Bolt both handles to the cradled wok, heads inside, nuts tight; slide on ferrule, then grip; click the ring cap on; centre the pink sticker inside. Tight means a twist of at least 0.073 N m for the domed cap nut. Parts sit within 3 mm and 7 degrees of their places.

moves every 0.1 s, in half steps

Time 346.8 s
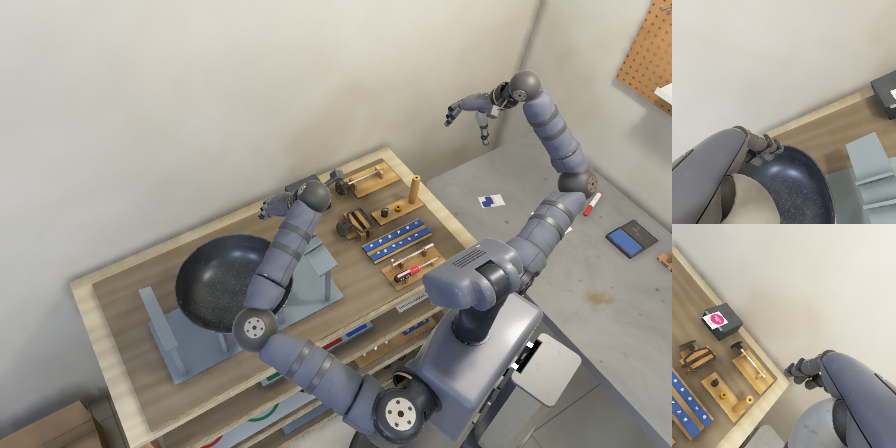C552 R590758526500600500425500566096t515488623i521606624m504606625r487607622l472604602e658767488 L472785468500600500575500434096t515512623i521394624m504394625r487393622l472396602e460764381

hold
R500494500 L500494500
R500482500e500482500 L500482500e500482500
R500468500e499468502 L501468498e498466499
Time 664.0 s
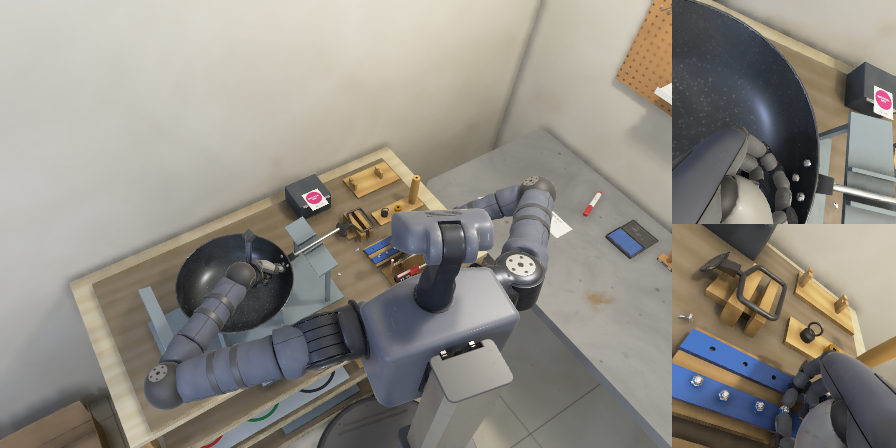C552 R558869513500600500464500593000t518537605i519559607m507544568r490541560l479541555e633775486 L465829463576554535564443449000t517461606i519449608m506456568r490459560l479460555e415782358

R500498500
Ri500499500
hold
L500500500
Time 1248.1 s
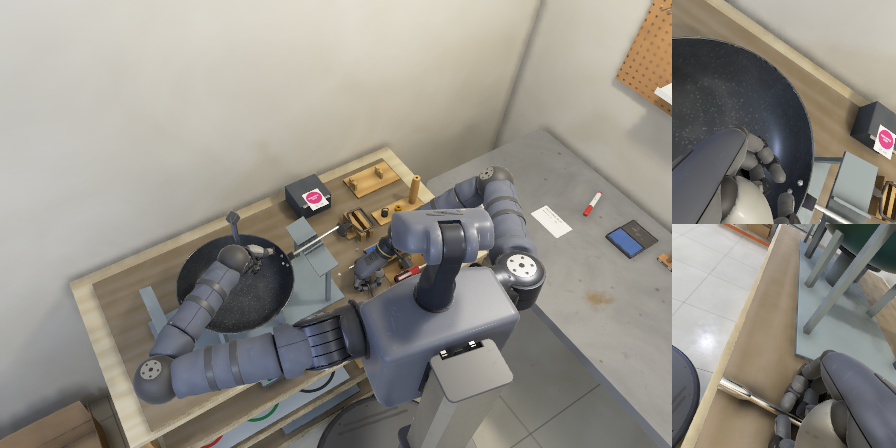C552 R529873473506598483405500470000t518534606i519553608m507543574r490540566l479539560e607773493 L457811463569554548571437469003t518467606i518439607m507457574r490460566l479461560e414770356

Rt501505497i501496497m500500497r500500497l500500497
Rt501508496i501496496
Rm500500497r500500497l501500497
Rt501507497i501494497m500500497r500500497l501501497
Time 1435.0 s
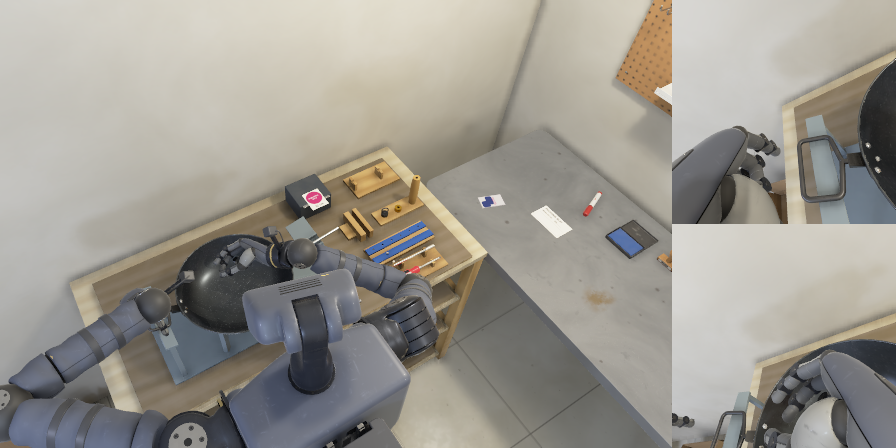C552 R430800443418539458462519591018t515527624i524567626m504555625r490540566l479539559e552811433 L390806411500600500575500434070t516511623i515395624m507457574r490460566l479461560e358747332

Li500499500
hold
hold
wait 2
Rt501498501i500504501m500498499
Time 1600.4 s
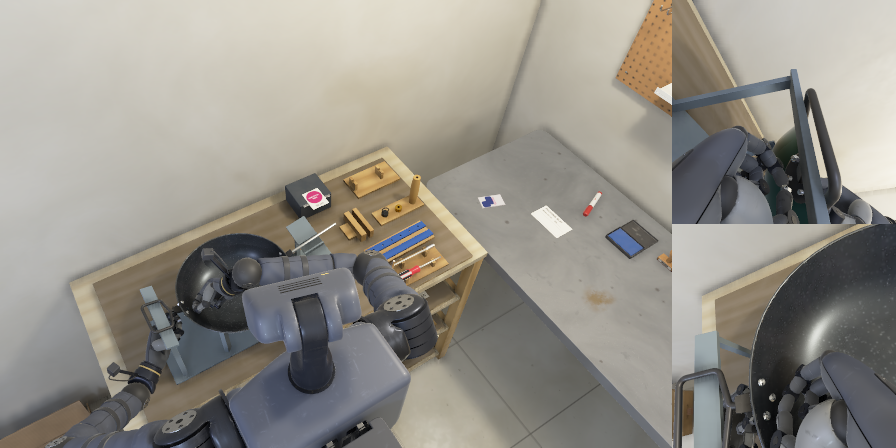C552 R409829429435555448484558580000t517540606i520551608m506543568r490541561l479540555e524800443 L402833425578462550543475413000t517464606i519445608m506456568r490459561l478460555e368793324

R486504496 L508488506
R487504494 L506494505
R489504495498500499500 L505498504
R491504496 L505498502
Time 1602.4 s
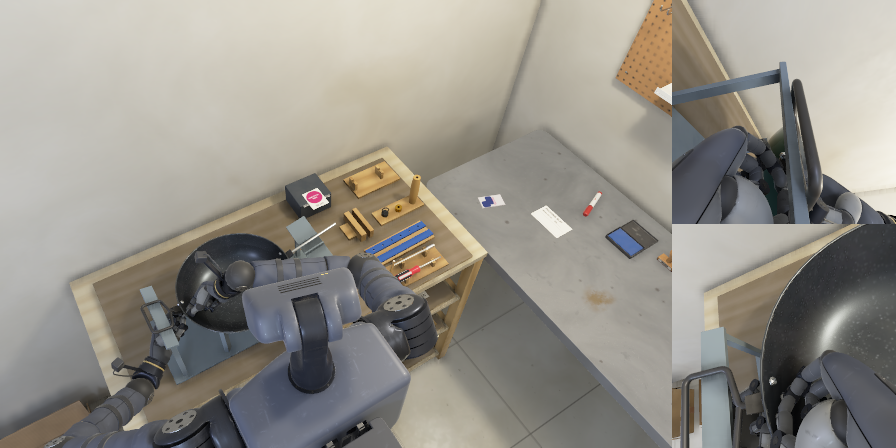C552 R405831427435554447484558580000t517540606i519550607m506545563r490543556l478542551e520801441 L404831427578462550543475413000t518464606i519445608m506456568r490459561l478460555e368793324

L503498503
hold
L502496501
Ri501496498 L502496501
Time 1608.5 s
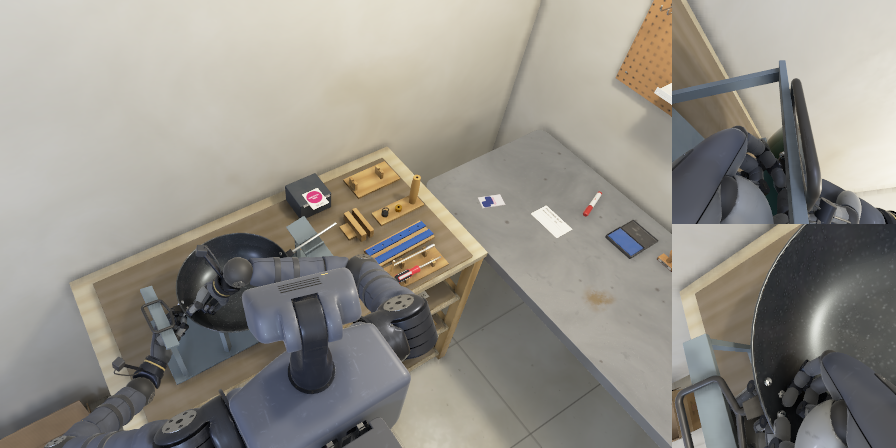C552 R405830427431550447497571571003t517534607i518561608m506544574r490540566l478539559e519801441 L405831427578462550543475413000t518463607i519445608m506457568r490458560l479460554e368793324

R500500500501500498500
hold
hold
hold
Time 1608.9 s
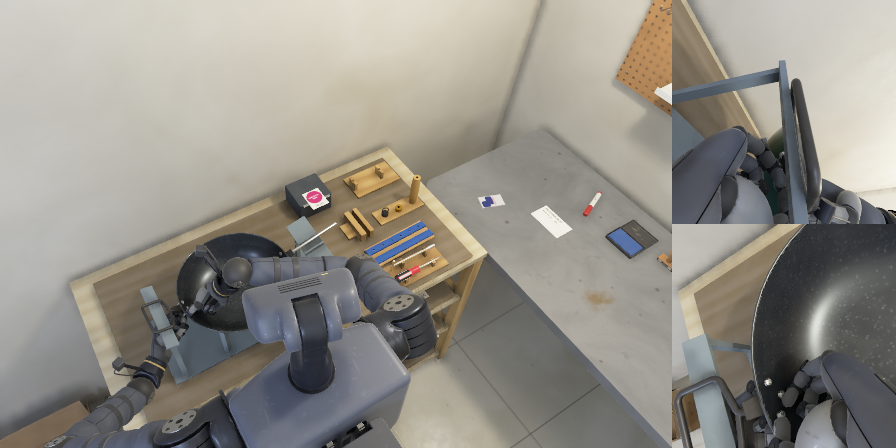C552 R405831427432550447497570571003t517534607i518561608m506544574r490540566l478539559e519801441 L405831427578462550543475413000t518463607i519445608m506457568r490458560l479460554e368793324

R501500498502502501500
Ri499500500
R500500500500500500500
hold
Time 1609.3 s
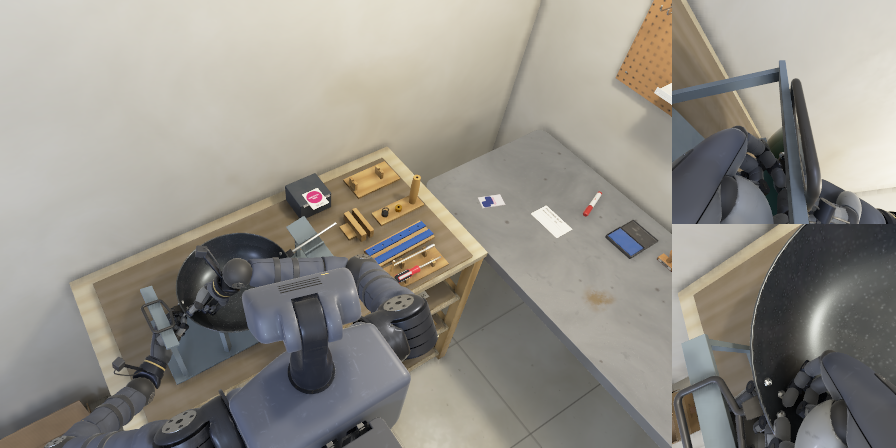C552 R405831427431551448498570571003t517534607i518561608m507544574r490540566l478539559e519801441 L405831427578462550543475413000t518463607i519445608m506457568r490458560l479460554e368793324

Ri500501500
hold
Rt500503500i500496500
Rt500504500
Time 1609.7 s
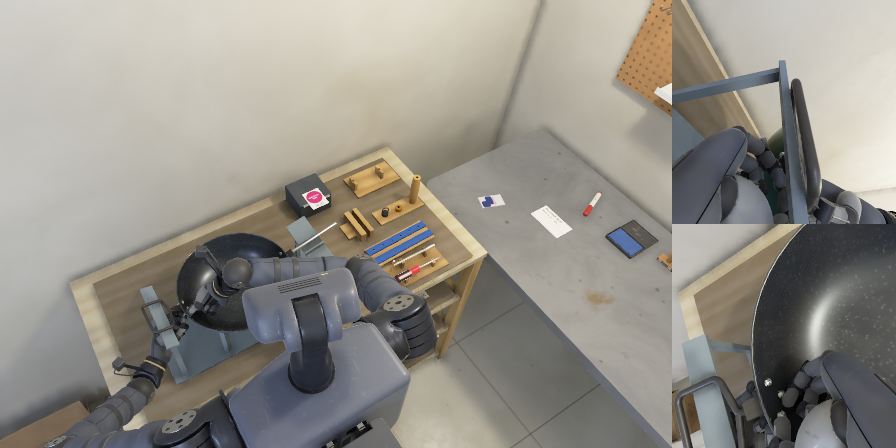C552 R405831427431550448498570571001t517535607i518560608m507544574r490540566l478539559e519801441 L405831427578462550543475413000t518463607i519445608m506457568r490458560l479460554e368793324

Ri501496500
R501500498t500498500i500496500
Ri500496500
Ri500496500
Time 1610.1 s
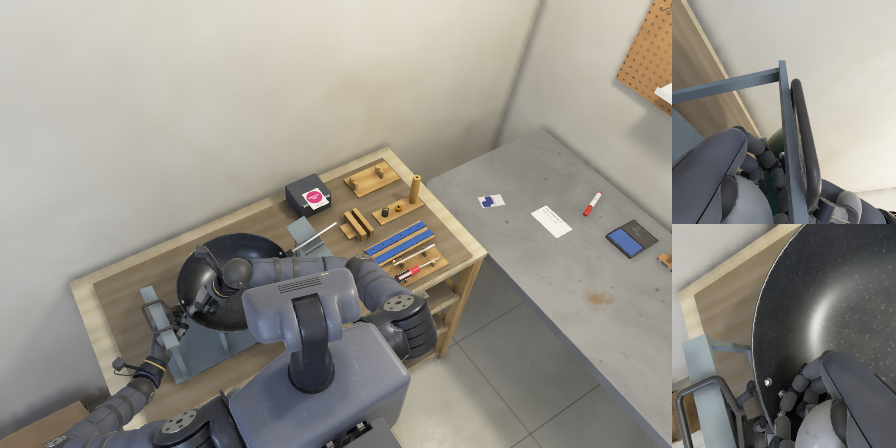C552 R405831427431551448498570571000t517534607i519555608m507544574r490540566l478539559e519801441 L405831427578462550543475413000t518463607i519445608m506457568r490458560l479460554e368793324

R500500500495502498500t500501499i500500499
R501498498474516480500t501504498i501498498m500500498r500501498l501500499
R499498497452532461500m500500497r500500497l501500497e450480499
R499498497440540453500t501505498i501496498m500500497r500500497
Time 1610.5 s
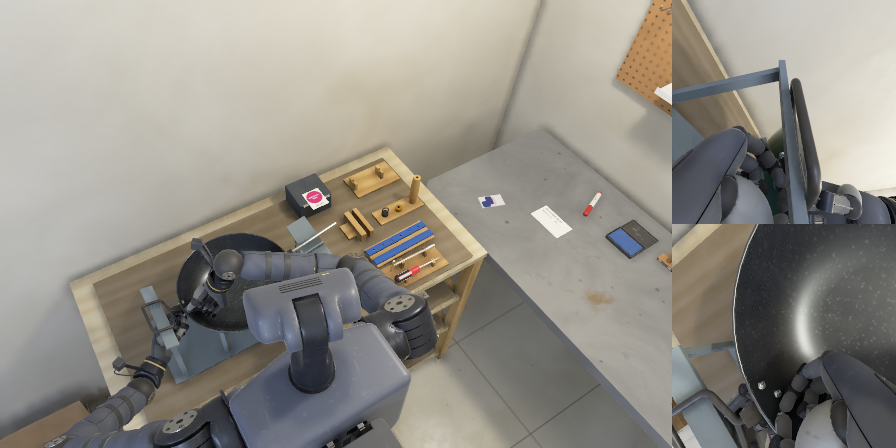C552 R406830427432551447522583551000t517536606i519555608m507544572r490540564l479539557e513799440 L405831427578462550543475413000t518464607i519445608m506457568r490458560l479460554e368793324

R499498497439542451500t500503499m500500497r500500497l501500497
R501496498439542451500m500500497r500500497
R501496498439540451500m500500497l500501498
R498496499439540451500t501503499m500500497r500501498
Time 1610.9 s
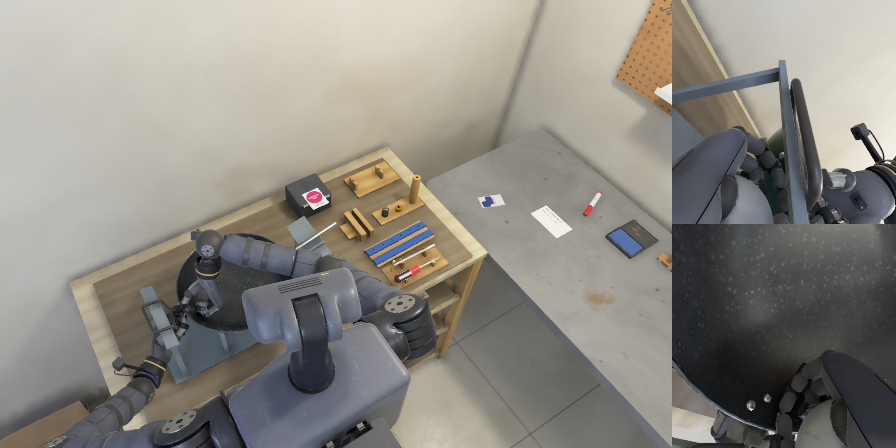C552 R406830427434550444562579498000t517536606i519554608m507544568r490540561l479540554e500796437 L405831427578462550543475413000t518464607i519445608m506457568r490458560l479460554e368793324

R499498497444538455500e450472489 Lt499497498i500502500
R499498497467524472500
R500498500489508491500
hold
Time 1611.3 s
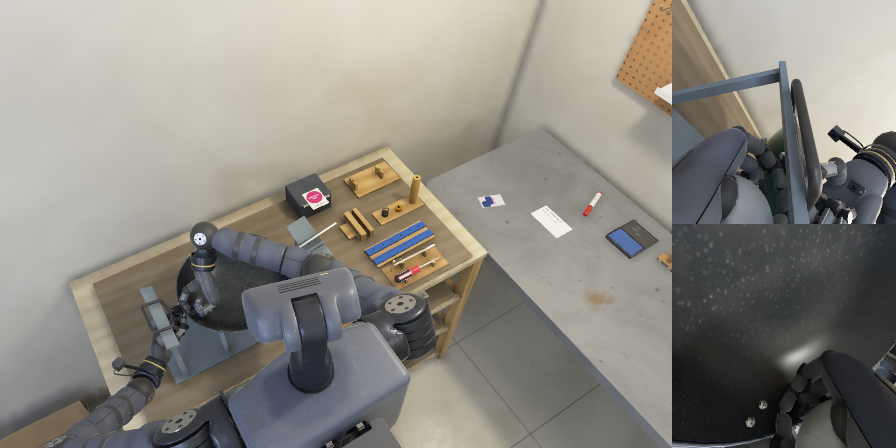C552 R405830426434550443572564473000t517537606i519554608m507544567r490541560l479540554e494792435 L405831427578462550543475413000t517463606i519445608m506457568r490458560l479460554e368793324

hold
hold
R502500501529480524500t501502499
R503500503558460546500t500501500i500499500
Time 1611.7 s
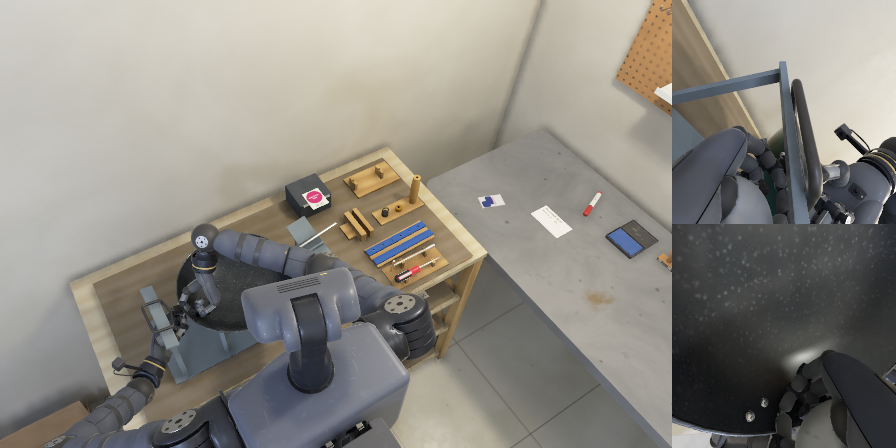C552 R405830427434550444566575490000t518537606i519554608m507544567r490541560l479540554e496793436 L405831427578462550543475413000t517463606i519445609m506457568r490458560l479460554e368793324

R505500502573450557500t500499500i500501500
R505502502576448560500t500498500i500502500e576518526 Lt501498499i501503498
R503502503577448563500t500496500i500504500
R501500503574450560500t500496500i500504500
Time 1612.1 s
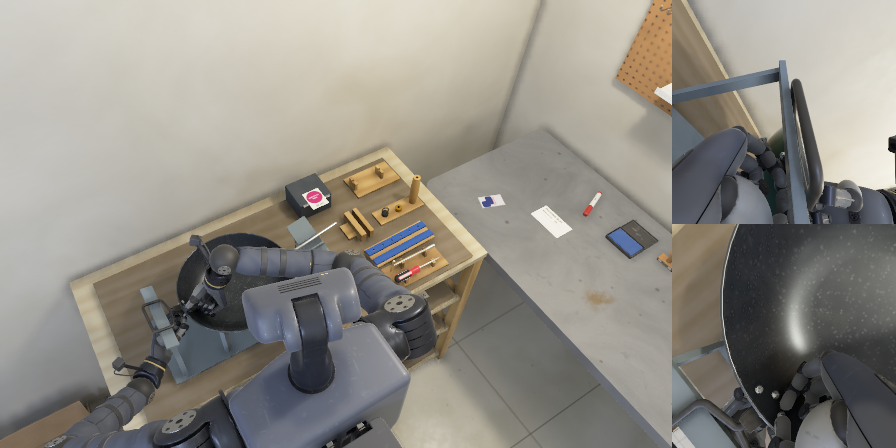C552 R406830427432551447518582555002t517534606i519557608m507544567r490541560l479540554e511797441 L405831427578462550543475413000t517463606i519445608m506457568r490458560l479460554e369793324

R500500500553464544500t500498500i499505500m500500503r500500502l500500502
R499502497529480524500i499503500m500500505l500499503
R497502497511492509500m500500505l501498503
R498502499m500500504r500500502l501499503
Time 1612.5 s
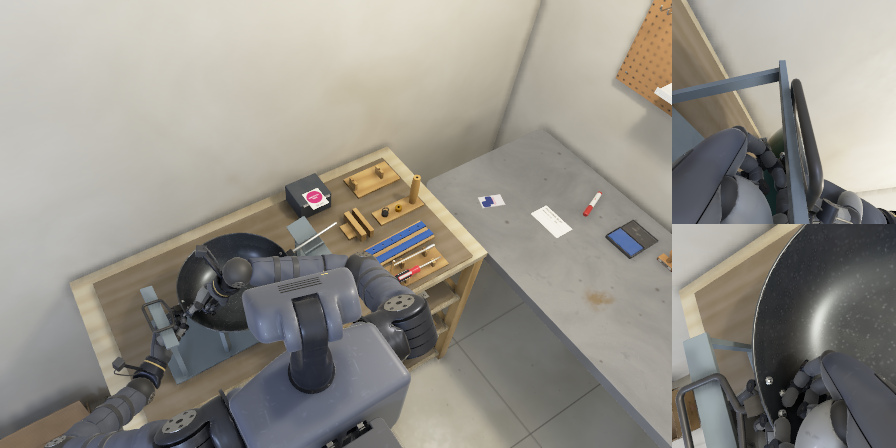C552 R406830427432550447497570571004t517533606i518561608m507544572r490541562l479539557e519800442 L405831427578462550543475413000t518463606i519445608m506457568r490458560l479460554e369793324

Rl500500502
Rr500500502
R500500500r500500502
hold
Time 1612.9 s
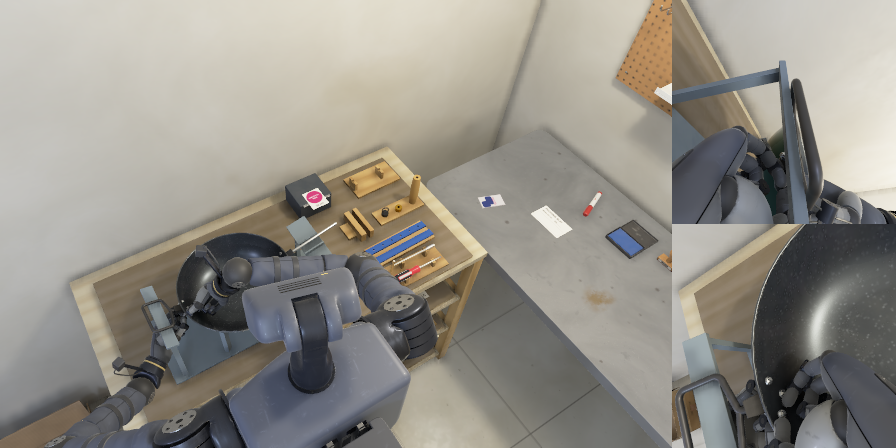C552 R406830427431550447497571571004t517533606i518561608m507544573r490541564l478539559e519800441 L405831427578462550543475413000t518463606i519445608m506457568r490458560l479460554e369793324

Ri499501500
Rt500505500i500495500m500500501r500499501l500500501
Lt501498500
hold
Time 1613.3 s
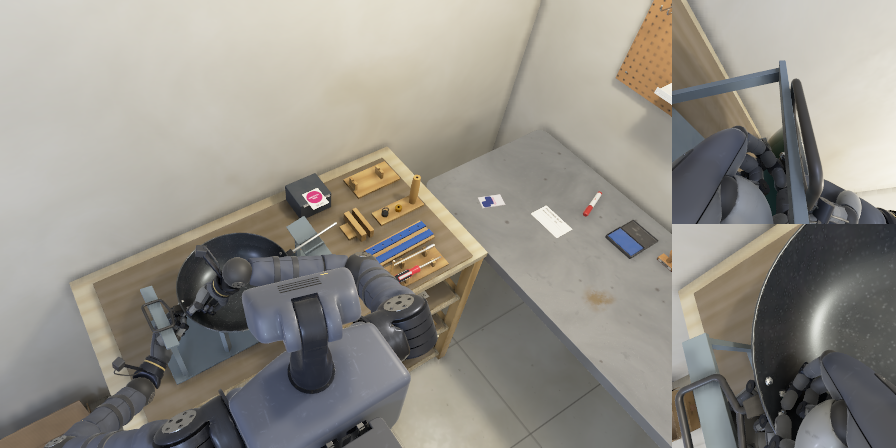C552 R405830427431550447497571571000t517536606i518557608m507544574r490540566l478539560e519800441 L405831427578462550543475413000t518463606i519445608m506457568r490458560l479460554e369793324

Rt500498500i501495500
Ri500499500
Rt500500499i500497498m500500499r500501499l501500499
R501500498487510490500t500502499i500498498m500500497r500500497l501500497
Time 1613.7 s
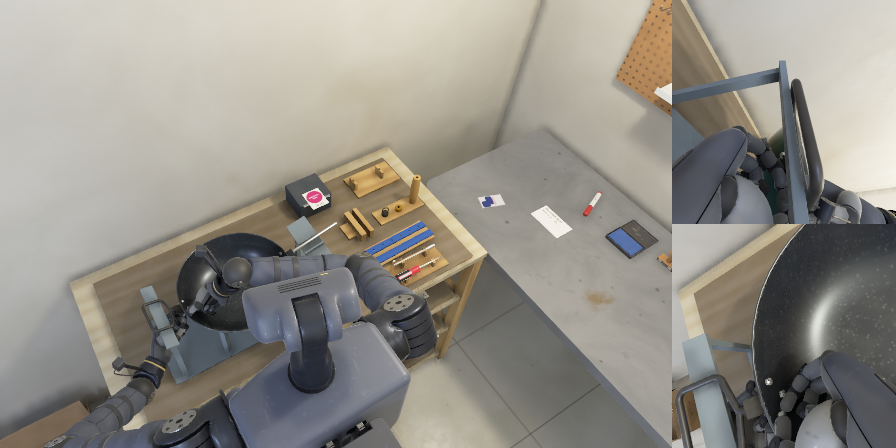C552 R406831427431550447499571570000t517535606i519555608m507544574r490540565l479539559e519800442 L405831427578462550543475413000t518463606i519445608m506457568r490458560l479460554e368793324

R501498498463526470500t501504499i501496498e461486500 Li500503498
R499498497445538456500m500500497r500500497l500500497
R499498497441540451500m500500497r500500497
R499498497439540451500m500500497l500501498
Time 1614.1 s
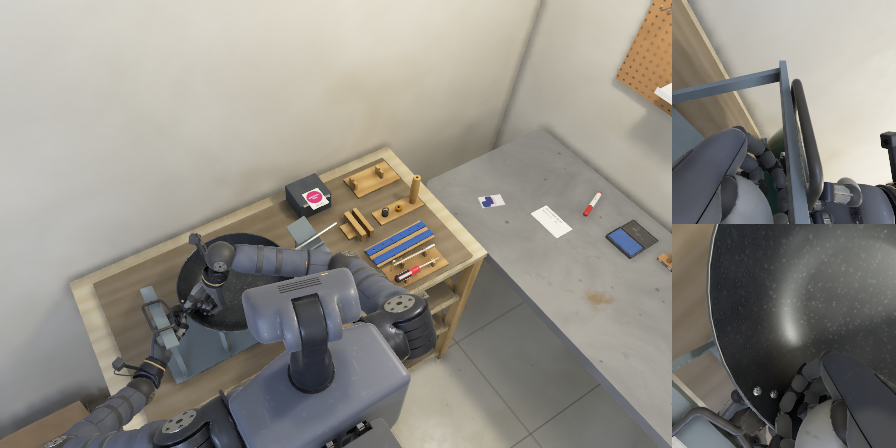C552 R406830427433551446539586533000t517536606i519555608m507544570r491540561l479539556e509797440 L405831427578462550543475413000t518463606i519445608m506457568r490458560l479460554e368793324

R499498497439542451500m500500497r499501498 L502498501
R499496497439542451500l500501499
R499496497439540451500m500500498l500501499e445476482
R499498497453530463500 Lm500499499
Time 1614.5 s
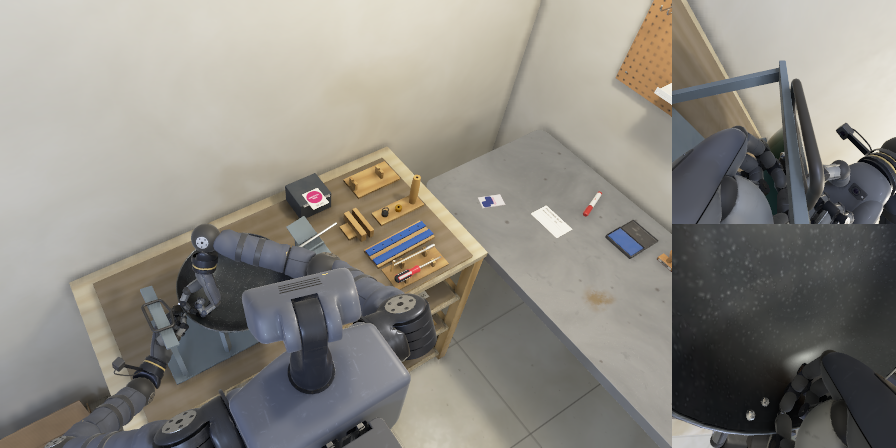C552 R406830427435550443570568480000t518536606i519554608m507544567r490541560l478541554e496793436 L405831427578462550543475413000t518463606i519445608m506457568r490458560l479460554e368793324

R499498497477516483500 Lt500497499i501504498r500500499
Lm500499498l500499499
R501498498500500500500
hold
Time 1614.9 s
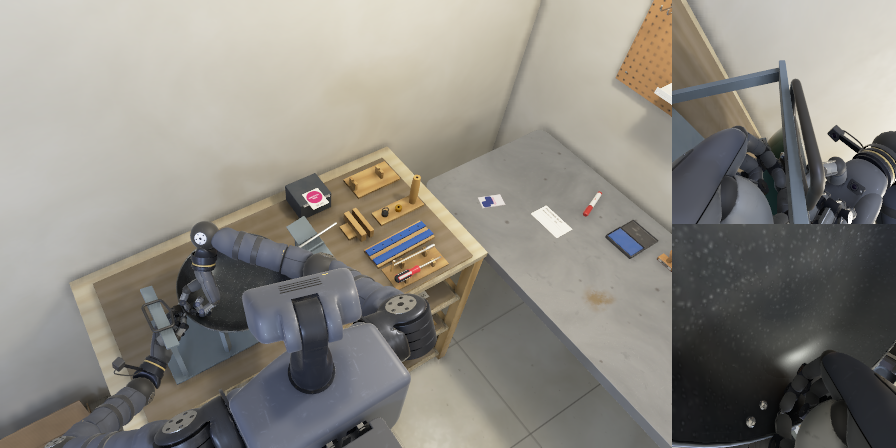C552 R406830426435550443572564473000t518536606i519554608m507544566r490541560l478541554e494792435 L405831427578462550543475413000t518463606i519445608m506455566r490458559l478459553e368793324

Lr499500499
hold
R500500500516488514500t500501499i500498499
R502500501543470535500t500501500i500499500
R504500502567456552500t500498500i500502500
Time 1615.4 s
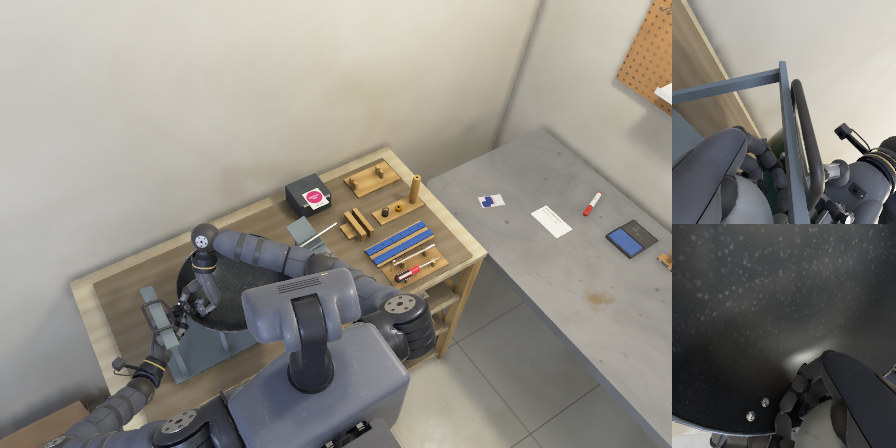C552 R405830427435550444566574490000t518536606i519554608m507544566r490541560l478541554e497793437 L405831427578462550543475413000t518463606i519445608m506455566r490458558l478459553e368793324

R504502502576450560500t500497500i500503500 Lt501498499i500503498
R503502503577448563500t500496500i500504500e579518525 Lm500501501r500500501
R503502503577446563500t500499500i499505500m500500502r500500501l500500501 Lm500501502l501501501
R502500501565456551500t500500501m500500505r500499503l501499503
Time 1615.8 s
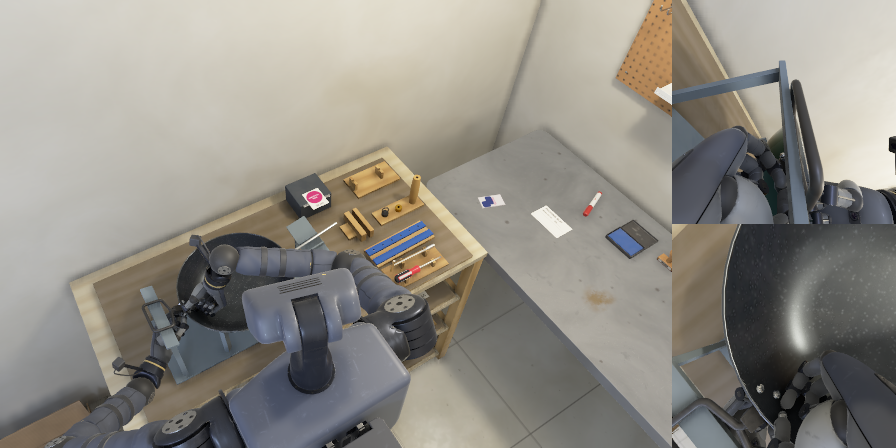C552 R406830427432551447518581555003t518533606i519559608m507544567r490541560l478541554e513798442 L405831427578462550543475413000t518463606i519446608m506456567r490459559l478459554e368793324

R499502497540474533500m500500506r500499505l501499504
R496502498519488517500t500499500l501498503
R498502499l500499502 Lt501497499
Rm499500502r500500501 Lm500500499
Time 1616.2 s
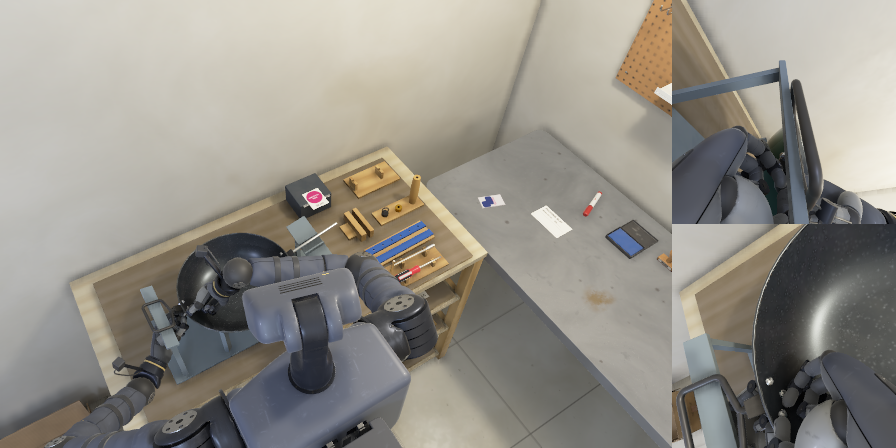C552 R406830427431550448497570571004t518533606i518561607m507544572r490540565l479539558e519800442 L405831427578462550543475413000t518463606i519445608m506456567r490459559l479460554e368793324

Lm500499499l500499499
Lr500499499
Rt500504501i500496501r500500501l501500501 Lm500500499
Li501504498m500500499
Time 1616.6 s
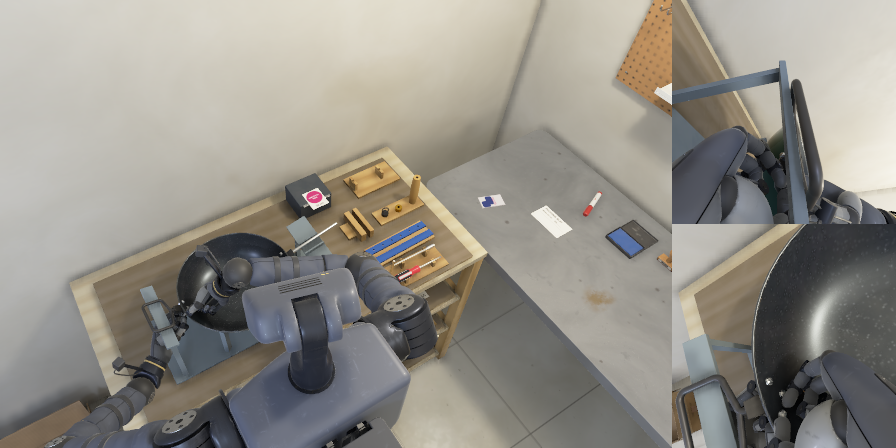C552 R406830427431550448497570571001t518535606i518559608m506543574r490540565l479539559e519800442 L405831427578462550543475413000t518463606i519445608m506456566r490458559l478459553e368793324

Rt500504500i501495500
Ri501495500
Rt500497500i501495500
Rt500498499i500499499
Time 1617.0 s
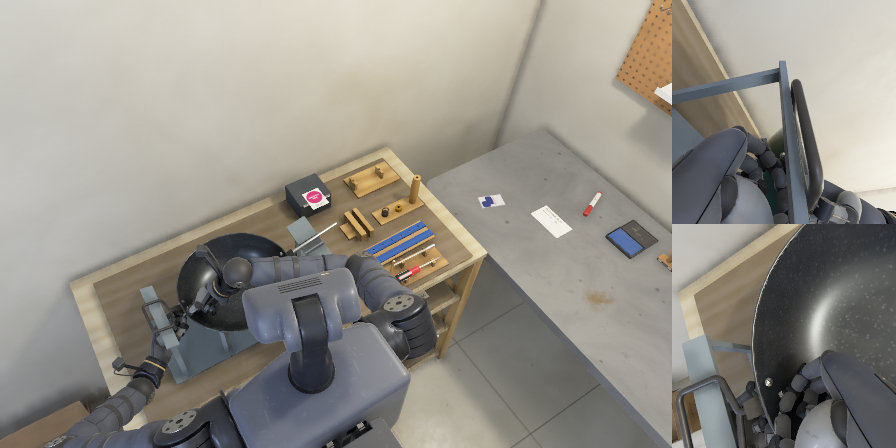C552 R406830427431550448498571571000t518535606i519554609m506543574r490540566l479539560e519800442 L405831427578462550543475413000t518463606i519445608m506456566r490458559l478459553e368793324

R499500497488508488500t500501498i500498498m500500499r500501499l500500499
R499498497464526468500t500503498i500498497m500500497r500500497l500500497
R499498497445538456500t500503499i500497498e443480494
R499498497438540452500m500500497r500500497l501500497
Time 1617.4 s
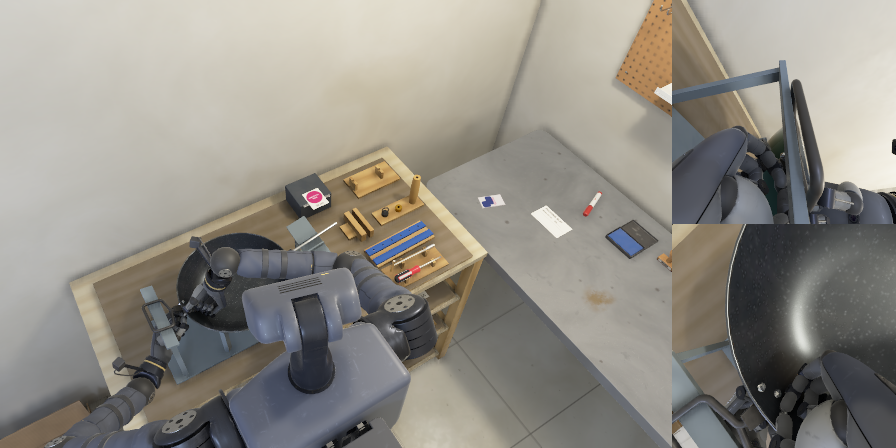C552 R405830427432551447529585545000t517536605i519554607m506544571r490540563l479539557e512798441 L405831427578462550543475413000t518463606i519445608m506456566r490458559l478459553e368793324

R501498498439540451500m500500497r500500497l501501498
R502498496439540451500i501497499m500500497l500501498 Lt500497499i500503499
R500496496441540451500m500500497r500501498
R499496497441540451500l500501499 Li500503498
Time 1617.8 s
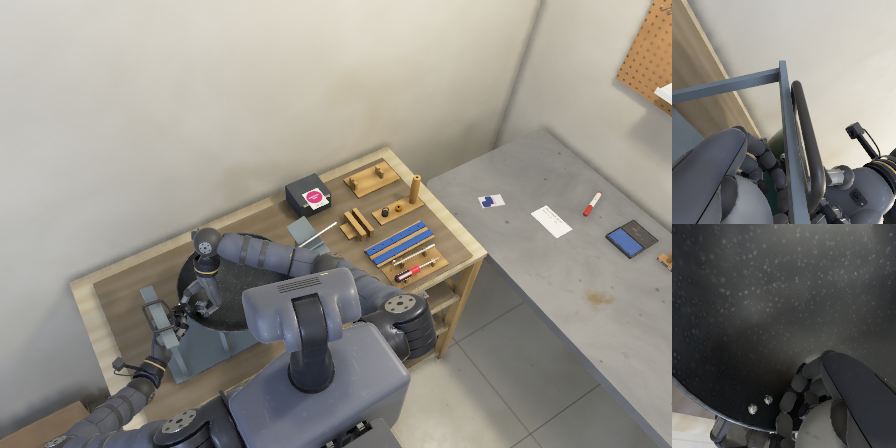C552 R406830427435551444565575492000t517537605i520554607m506544567r490540560l478540555e499794437 L405831427578462550543475413000t518463606i519446608m507456565r490458559l478459553e369793324

R499496497454532462500l500501499
R499498497478516481500r500501499
hold
hold
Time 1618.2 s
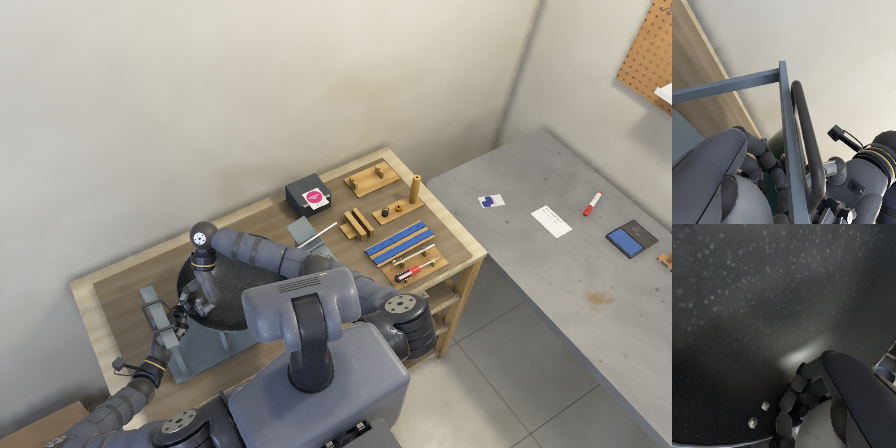C552 R406830426435550443573563473000t517536605i520554607m506544567r490541559l478541554e493792435 L405831427578462550543475413000t518463606i519446608m507456565r490458559l478459553e369793324

R500500500531480525500
R501500503559460549500t500501500i500499500e556516527
R503500503574450560500t500499500i500501500
R504500502578446561500t500497500i500502500 Li500502500m500500501
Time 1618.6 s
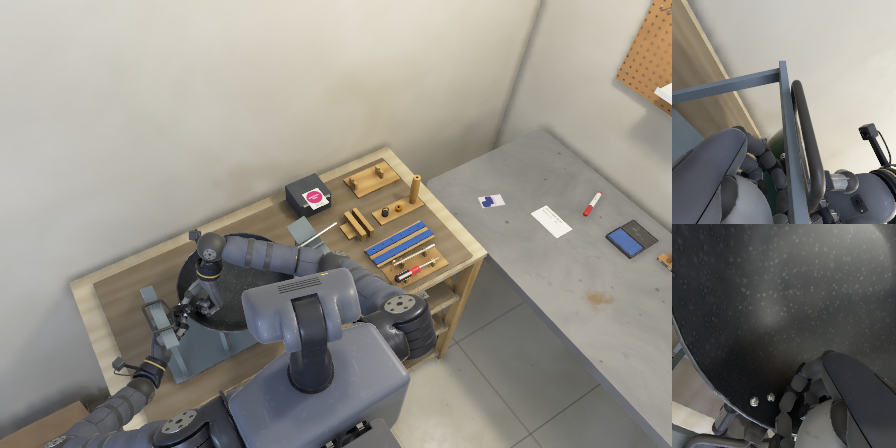C552 R406830427434551446547585524000t518536605i520555608m506544567r490541559l478541554e502795439 L405831427578462550543475413000t517463606i519446607m507456565r490458559l478459553e368794324

R504500502577446563500t500496501i500504500 Lm500500502r500501501l501501501
R503502503574450560500t500496500e579520516
R500502500553464544500t500499500i500504500m500500501r500499501l500500501
R499502497529480524500i499503500m500500504r500500502l500500502
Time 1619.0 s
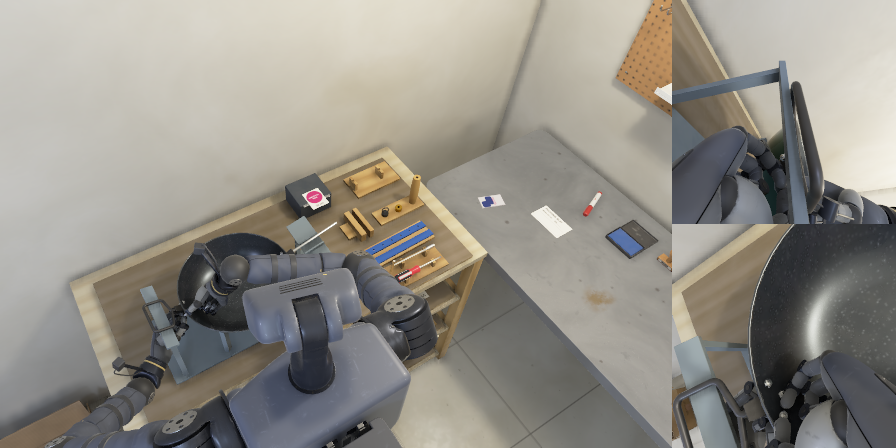C552 R406830427432551447501572569003t518533605i520559607m506544568r490541560l478541554e517799442 L405831427578462550543475413000t517463606i519446608m507456567r490459560l479460554e368794324

R498502499511492509500i499503500r500500503
R498502499503498503500m500500503r500500502l500500502
Ri499503501r500500502
Rr500499501l500499501 Li500503498
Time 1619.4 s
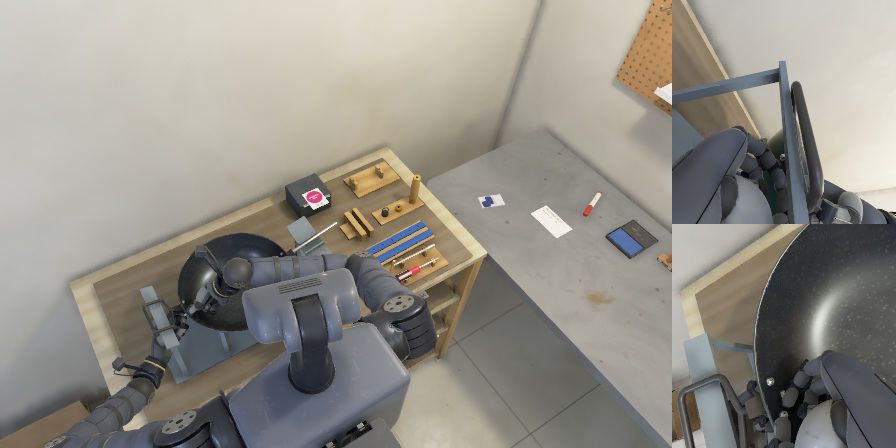C552 R406830427431550448497570571003t518533605i519560606m506543571r490541563l478541557e519800442 L405831427578462550543475413000t517463606i519446608m507456567r490459560l479460554e368794324

Ri499503502 Lt501496498
Li501504498m500500499l500499499
Lr500499499
Rl501500500
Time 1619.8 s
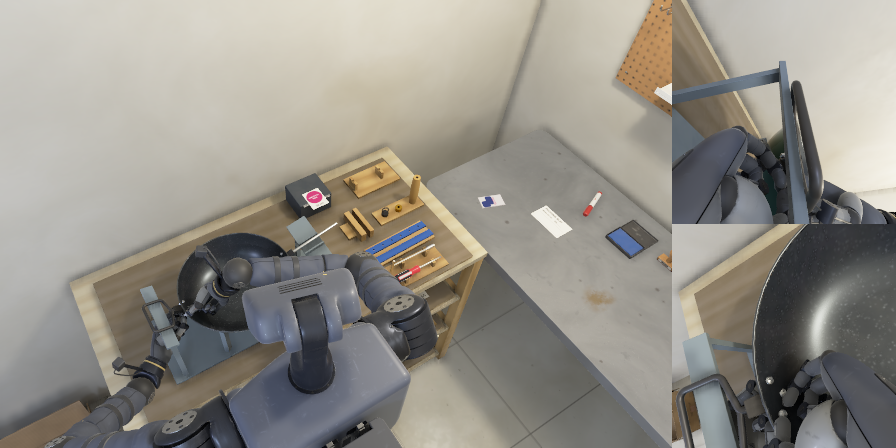C552 R406830427431550448497570571004t518533605i518561607m506543571r490540563l478540557e519800442 L405831427578462550543475413000t518463606i519446608m507456566r490458559l478459553e368794324

Ri500502502 Lm500500499
Rt500500501
hold
hold
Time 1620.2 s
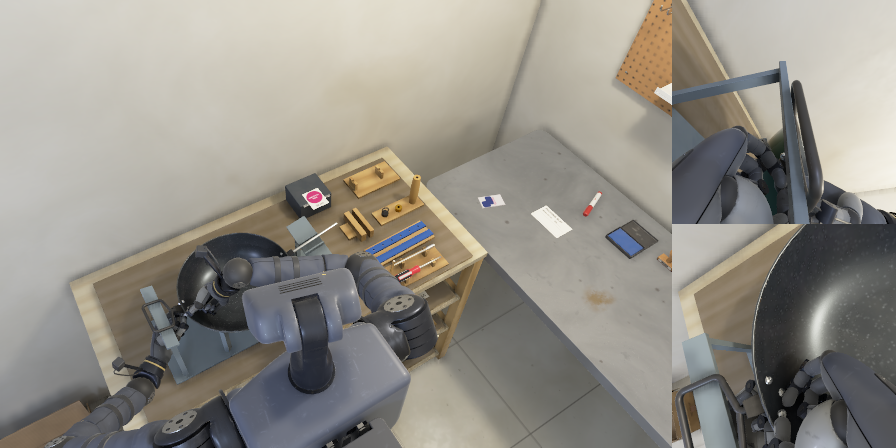C552 R406830427431550448497570571004t518533606i518561608m506544571r490540563l479540557e519800442 L405831427578462550543475413000t518463606i519446608m507456566r490458559l478459553e368794324

R499498502 L504498502
R501498503498502499500
R501498503484510491500 L504498502
R501500503474516484500i500501500
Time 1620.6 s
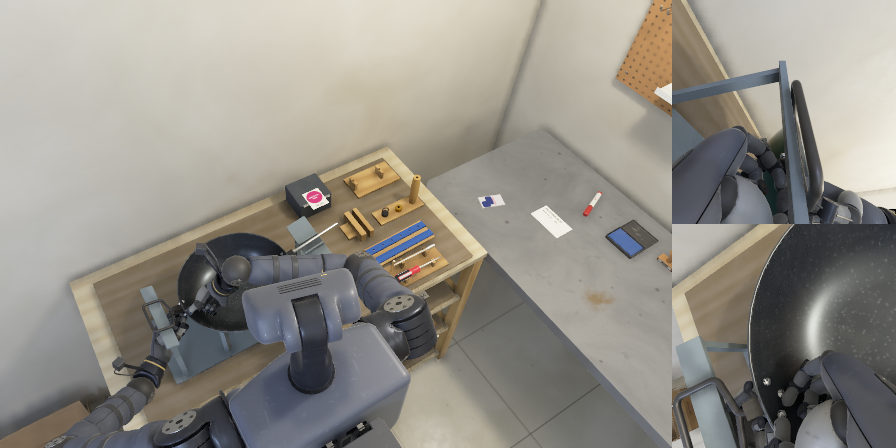C552 R406830427431550447504575566004t518533606i518562609m506544571r490540563l479540557e518800442 L405831427578462550543475413000t518463606i519446608m507456566r490458559l478459553e368794324

R500500500482510487500
R498502499
hold
R501500498500500500500i499500500
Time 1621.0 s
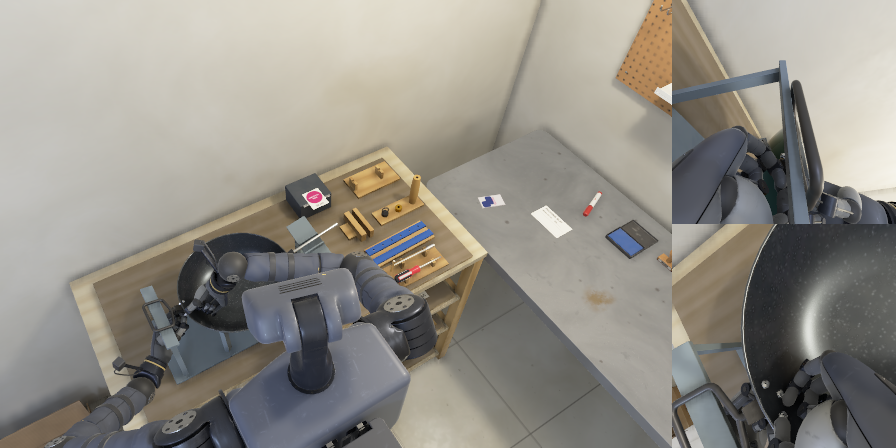C552 R406830427431549447509579561004t518533606i518562608m506544571r490540563l479540557e516799441 L405831427578462550543475413000t518463606i519446608m507456566r490458559l478459553e368794324

Ri499500500
Ri500499500
hold
hold
